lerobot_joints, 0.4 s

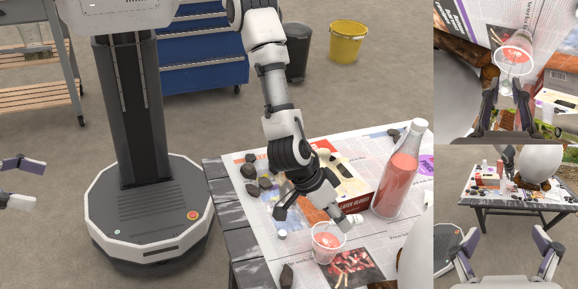R joints 113 19 77 62 -67 28, 646 -211 283, 13 88 -46, 99 -6 15, 96. L joints 92 1 47 -56 -40 136, 757 371 121, 28 53 -80, -95 3 -32, 25. Torso joints 723. Camera 1215 -38 803, -74 21 -64, 27 96 0
{"right_j1.pos": 112.9, "right_j2.pos": 18.8, "right_j3.pos": 77.2, "right_j4.pos": 61.9, "right_j5.pos": -67.2, "right_j6.pos": 28.4, "right_grip.pos": 100, "left_j1.pos": 92.0, "left_j2.pos": 0.7, "left_j3.pos": 46.8, "left_j4.pos": -56.1, "left_j5.pos": -39.7, "left_j6.pos": 136.1, "left_grip.pos": 26, "t1.pos": 723.0}

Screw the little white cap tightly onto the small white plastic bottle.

{"right_j1.pos": 113.0, "right_j2.pos": 18.8, "right_j3.pos": 77.2, "right_j4.pos": 61.9, "right_j5.pos": -67.1, "right_j6.pos": 28.4, "right_grip.pos": 100, "left_j1.pos": 95.7, "left_j2.pos": 6.9, "left_j3.pos": 48.0, "left_j4.pos": -23.5, "left_j5.pos": -32.3, "left_j6.pos": 107.6, "left_grip.pos": 21, "t1.pos": 722.9}
